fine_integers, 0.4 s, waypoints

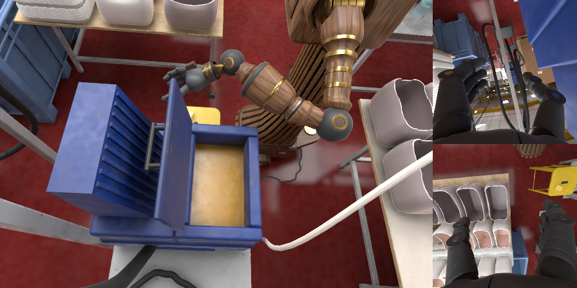R 435 -370 1370, 0 0 -100, 0 100 0, 126, tips 0 -75 145, 23 74 147, 0 74 147, -23 74 147. L 578 425 1235, 84 10 -54, 7 95 29, 65, tips 0 42 145, 23 -41 147, 0 -41 147, -23 -41 147. Camera 457 951 1980, -5 -41 -91, -100 -3 7
43492,-36973,136996,-22,-31416,-31,12610,0,-7530,14509,2303,7362,14674,0,7362,14674,-2303,7362,14674,57825,42522,123510,2529,21347,2768,6515,0,4208,14470,2303,-4109,14655,0,-4077,14661,-2303,-4065,14673

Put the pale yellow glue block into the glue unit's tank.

43495,-36986,136950,-36,-31408,-27,12610,0,-7528,14510,2303,7360,14675,0,7360,14675,-2303,7360,14675,57552,39144,108022,-2045,24123,220,6571,0,4239,14471,2303,-4090,14610,0,-4106,14663,-2303,-4092,14676
